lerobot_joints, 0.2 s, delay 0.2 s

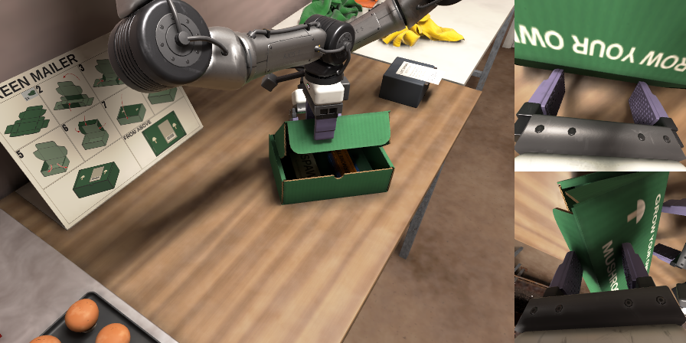R joints 38 10 -115 103 27 -81 35, 167 24 967, 7 -2 -100, -97 21 -7, 56. L joints 3 22 -111 81 -47 -72 -62, 55 84 847, 63 -14 -77, -21 -98 0, 90. Torso joints 675. Base. Camera 756 -327 1476, -68 25 -69, 36 93 -1
{"right_j1.pos": 37.9, "right_j2.pos": 9.7, "right_j3.pos": -115.2, "right_j4.pos": 103.0, "right_j5.pos": 27.4, "right_j6.pos": -80.9, "right_j7.pos": 35.1, "right_grip.pos": 59, "left_j1.pos": 3.3, "left_j2.pos": 22.3, "left_j3.pos": -111.0, "left_j4.pos": 80.6, "left_j5.pos": -47.1, "left_j6.pos": -72.2, "left_j7.pos": -61.7, "left_grip.pos": 96, "t1.pos": 675.2, "forward.pos": 0.0, "left.pos": 0.0, "turn_left.pos": 0.0}

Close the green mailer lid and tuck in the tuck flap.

{"right_j1.pos": 38.3, "right_j2.pos": 12.2, "right_j3.pos": -111.2, "right_j4.pos": 97.8, "right_j5.pos": 42.5, "right_j6.pos": -69.8, "right_j7.pos": 23.7, "right_grip.pos": 55, "left_j1.pos": 3.2, "left_j2.pos": 22.4, "left_j3.pos": -111.0, "left_j4.pos": 80.7, "left_j5.pos": -47.1, "left_j6.pos": -72.2, "left_j7.pos": -61.7, "left_grip.pos": 96, "t1.pos": 675.0, "forward.pos": 0.0, "left.pos": 0.0, "turn_left.pos": 0.0}
